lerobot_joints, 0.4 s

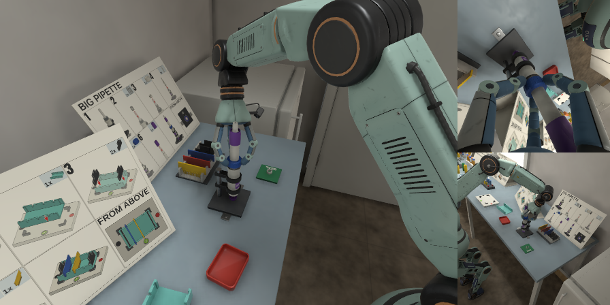R joints 42 31 76 19 90 -160, 376 -272 154, -17 43 -89, -34 82 46, 34, tips 0 -23 145, 23 12 146, -22 14 147. Torso joints 160. Camera 246 235 574, 22 -77 -61, -96 -28 1
{"j1.pos": 42.3, "j2.pos": 30.8, "j3.pos": 76.4, "j4.pos": 18.8, "j5.pos": 90.4, "j6.pos": -159.9, "grip.pos": 24, "thumb_x.pos": 0.0, "thumb_y.pos": -22.7, "thumb_z.pos": 145.5, "index_x.pos": 22.7, "index_y.pos": 12.5, "index_z.pos": 146.2, "middle_x.pos": -22.4, "middle_y.pos": 13.5, "middle_z.pos": 146.7, "t1.pos": 160.1}

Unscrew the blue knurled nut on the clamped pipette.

{"j1.pos": 42.4, "j2.pos": 30.8, "j3.pos": 76.3, "j4.pos": 19.1, "j5.pos": 90.4, "j6.pos": -158.4, "grip.pos": 14, "thumb_x.pos": 0.0, "thumb_y.pos": -20.6, "thumb_z.pos": 144.5, "index_x.pos": 19.7, "index_y.pos": 10.5, "index_z.pos": 145.2, "middle_x.pos": -19.3, "middle_y.pos": 11.6, "middle_z.pos": 145.7, "t1.pos": 160.2}
